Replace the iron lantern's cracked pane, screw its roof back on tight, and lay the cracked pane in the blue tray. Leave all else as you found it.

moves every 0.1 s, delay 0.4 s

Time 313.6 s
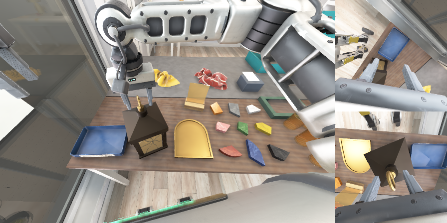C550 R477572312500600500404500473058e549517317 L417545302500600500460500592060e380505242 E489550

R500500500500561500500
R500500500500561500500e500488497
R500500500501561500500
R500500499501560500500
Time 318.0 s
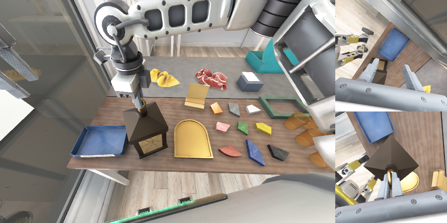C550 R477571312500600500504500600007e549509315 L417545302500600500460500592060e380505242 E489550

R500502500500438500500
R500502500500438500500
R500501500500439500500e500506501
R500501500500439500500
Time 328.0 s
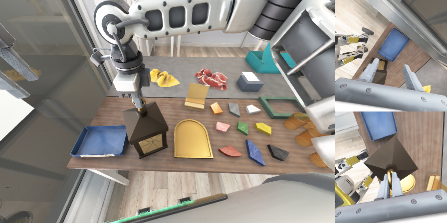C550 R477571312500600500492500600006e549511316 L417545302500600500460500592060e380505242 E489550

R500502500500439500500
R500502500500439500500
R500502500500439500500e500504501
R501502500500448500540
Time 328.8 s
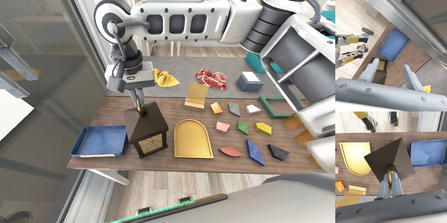C550 R477571312500600500405500469006e549518317 L417545302500600500460500592060e380505242 E489550

R500500500500561500500
R500500500500561500500e501491498
R500500500500561500500
R500500500500561500500
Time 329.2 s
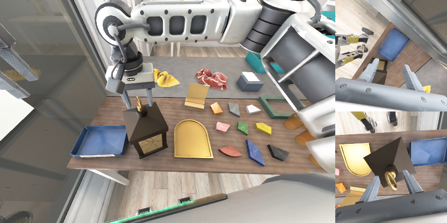C550 R477571312500600500401500484058e549517317 L417545302500600500460500592060e380505242 E489550

R500500500500561500500
R500500500500561500500e500489497
R500500500500561500500
R499500500501561500472
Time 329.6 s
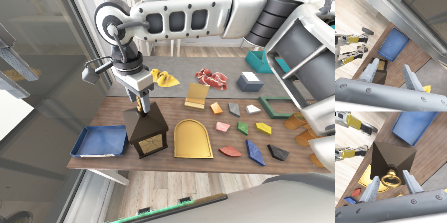C550 R478571312500600500425500567058e549514316 L417545302500600500460500592060e380505242 E489550

R500500500501560500500
R500500500500552500460
R500500499500511500470
R500502500500466500500
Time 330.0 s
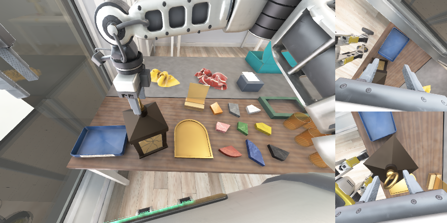C550 R478571312500600500517500598058e549510315 L417545302500600500460500592060e380505242 E489550

R500501500500443500500e502509503
R500501500500439500500
R500501500500438500500
R500501500500438500500
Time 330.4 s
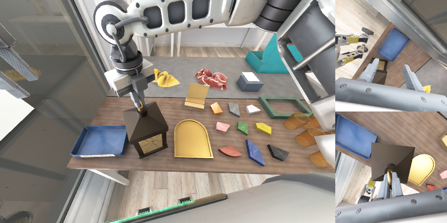C550 R477571312500600500570500571006e549507314 L417545302500600500460500592060e380505243 E489550

R500501500500438500500
R500501500500438500500e501508502
R500501500500439500500
R500501500500439500500
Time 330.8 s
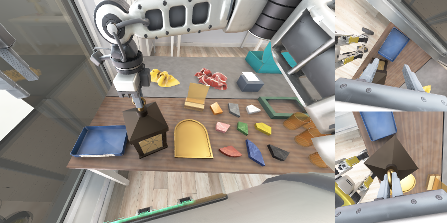C550 R477571312500600500504500600007e549511316 L417545302500600500460500592060e380505242 E489550

R500501500500439500500
R500501500500439500500
R500501500500438500500
R501501500500447500540e501504501
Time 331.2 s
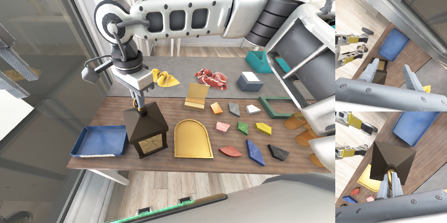C550 R477571312500600500417500556007e550514317 L417545302500600500460500592060e380505242 E489550

R501501500500489500540
R501501500501534500540
R500500500500556500500
R499500500500561500500
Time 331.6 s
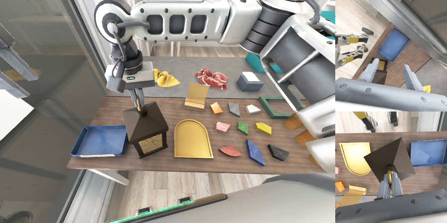C550 R477571312500600500405500470007e549518317 L417545302500600500460500592060e380505242 E489550

R500500500500561500500e501491498
R500500500500561500500
R500500500500561500500
R500500500500561500500
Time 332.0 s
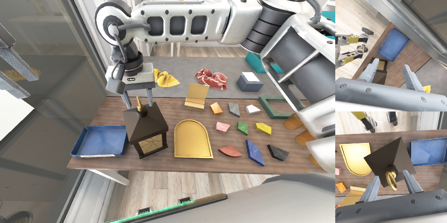C550 R478571312500600500400500494058e550517317 L417545302500600500460500592060e380505242 E489550

R500500500500561500500e500489497
R500500500500561501500
R500499500500560500500
R500500500500560500472
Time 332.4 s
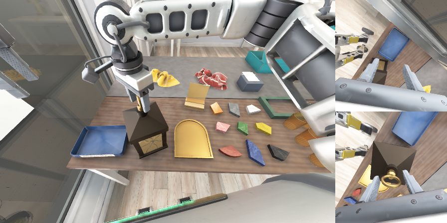C550 R477571312500600500434500575058e549514316 L417545302500600500460500592060e380505242 E489550

R500500500500561500500
R500500499500553500460
R500500500500511500470
R500502501500466500500
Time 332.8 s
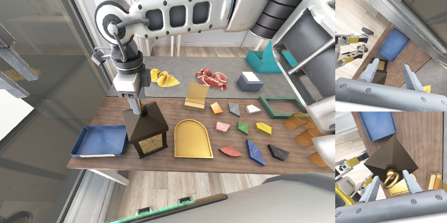C550 R478571312500600500517500599058e549510315 L417545302500600500460500592060e380505242 E489550

R500501501500443500500e500509503
R500501500500438500500
R499501500500438500500
R499501500500439500500
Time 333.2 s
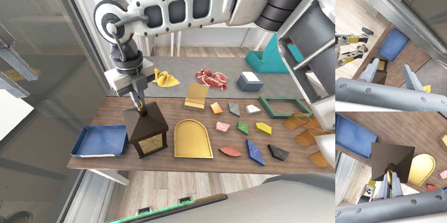C550 R478571312500600500574500568006e549507314 L417545302500600500460500592060e380505243 E489550

R499501500500439500500
R500501500500438500500e500507502
R500501499500438500500
R500501499500438500500
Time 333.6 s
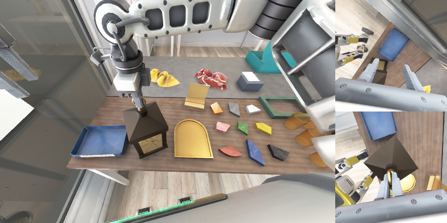C550 R478571312500600500492500600007e549511316 L417545302500600500460500592060e380505242 E489550

R500501499500439500500
R500501499500439500500
R500501499500439500500
R500501499500443500500
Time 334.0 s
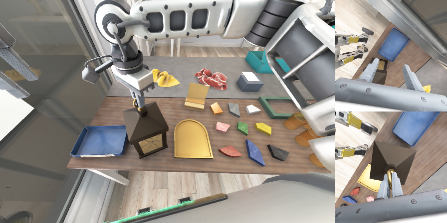C550 R478571312500600500417500556007e550515317 L417545302500600500460500592060e380505242 E489550

R501501499500464500500
R501501499500486500500
hold
hold
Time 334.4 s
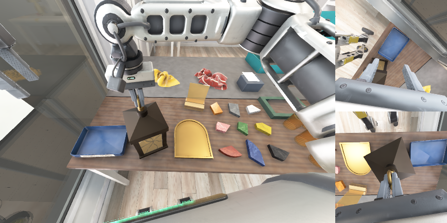C550 R477571312500600500405500470007e549518317 L417545302500600500460500592060e380505242 E489550

R500500500
hold
hold
hold
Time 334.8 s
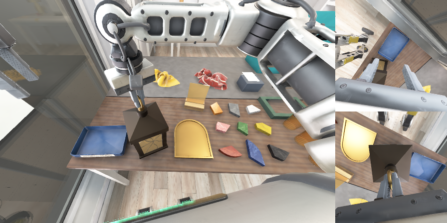C550 R477571312500600500420500441007e549519317 L417545302500600500460500592060e380505242 E489550

R501501499500525500540
R501501499500550500540
R501501500500561500540
R500500500500561500513
R500500500500561500500
R500500500500561500500e500490498
R500500500500561500500
